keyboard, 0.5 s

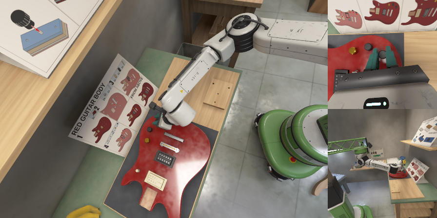R -166 729 229, -60 78 15, 25 1 97, 22. Base. Camera 1678, -17 92 36, 98 18 0

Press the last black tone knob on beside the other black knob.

> d1 f7 x22
